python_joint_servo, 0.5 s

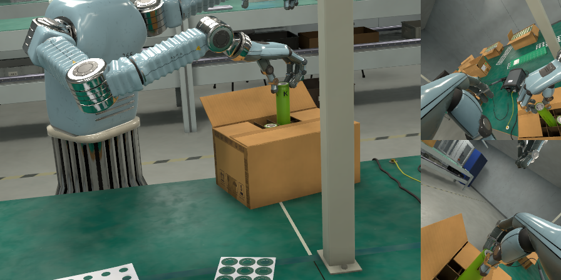R joints 76 41 -47 91 88 -50 -12, 583 106 244, 4 18 -98, 35 92 18, 26, tips 17 69 128, 25 111 127, 6 112 127, -11 106 123, -28 109 106. L joints 89 84 -31 124 82 -97 60, 491 197 425, 0 0 -100, -100 0 0, 108, tips 16 -23 126, 25 -155 127, 6 -155 127, -11 -156 122, -28 -156 103. Torso joints 316. Camera 1467 -1260 631, -60 74 -30, 79 61 -7
right.servo_j([1.321, 0.711, -0.817, 1.594, 1.543, -0.872, -0.203])
right.gripper.move(0.026)
right.move_thumb(0.017, 0.069, 0.128)
right.move_index(0.025, 0.111, 0.127)
right.move_middle(0.006, 0.112, 0.127)
right.move_ring(-0.011, 0.106, 0.123)
right.move_little(-0.028, 0.109, 0.106)
left.servo_j([1.561, 1.461, -0.541, 2.164, 1.425, -1.686, 1.051])
left.gripper.move(0.108)
left.move_thumb(0.016, -0.023, 0.126)
left.move_index(0.025, -0.155, 0.127)
left.move_middle(0.006, -0.155, 0.127)
left.move_ring(-0.011, -0.156, 0.122)
left.move_little(-0.028, -0.156, 0.103)
torso.move(0.316)

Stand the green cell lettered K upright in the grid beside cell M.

right.servo_j([1.216, 0.681, -0.847, 1.583, 1.498, -0.802, -0.272])
right.gripper.move(0.011)
right.move_thumb(0.018, 0.080, 0.125)
right.move_index(0.024, 0.103, 0.126)
right.move_middle(0.006, 0.107, 0.127)
left.servo_j([1.561, 1.462, -0.540, 2.166, 1.425, -1.686, 1.052])
